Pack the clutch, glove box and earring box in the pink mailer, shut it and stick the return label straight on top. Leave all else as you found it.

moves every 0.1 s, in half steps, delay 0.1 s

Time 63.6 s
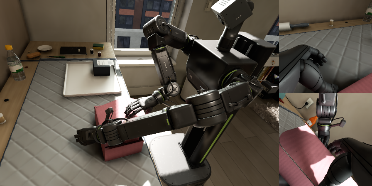C536 R514632380455588484427453451081t513482599i518594601m503595602r489596599l476593582e527554448 L465642361490576565597491525054t512493605i517426605m503426605r490425602l477423591e558572336

R467474491501500496500e470522543 Lt502510499
R464480489501500496500t498506502e472528537 Lt502510499
R459486489501500496500 Lt502510499
R458492487501500496500t499501501i500501500m500497502r500497502l500497502 Lt502510499
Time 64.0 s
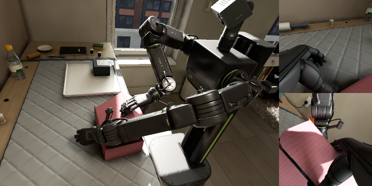C536 R509628378458589484425456450081t512485600i518595601m503595602r489596599l476593582e523557455 L465642361490576565597491525056t512494605i517426605m503426605r490425602l477423591e558572336

R458496487t501503501i500498500m500499500r500494503l500495503 Lt502510498
R459496489t501507502i500496501m500498500
R459494489500498503500
R459494489498498506500 Lt502507499
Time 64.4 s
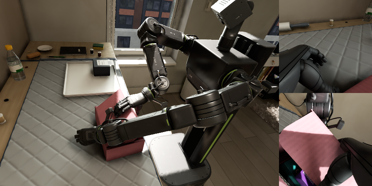C536 R503628375459590485424458450081t513485601i518593601m503593603r489591602l476588585e521559457 L465642362490576565597491525059t512497604i517426605m503426605r490425602l477423591e558572336

R461494490497500508500t499504501 Lt502506499
R464498492497500508500 Lt503506499
R480508498502500497500
R498518506507500483500e489522512
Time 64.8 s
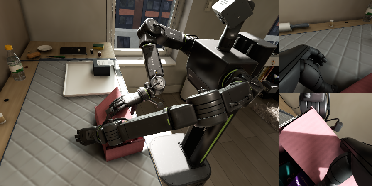C536 R496625373455588483427453450081t513489602i518592601m503593603r489590602l476588585e520560457 L466642361490576564597492525054t512492604i517426605m503426605r490425602l477423591e558572336

R512526511510502475500t499502501e489522516 Lt504511498
R515528513511502471500
R514530512512502472500
R512530511512500472500i500499501 Lt504512498
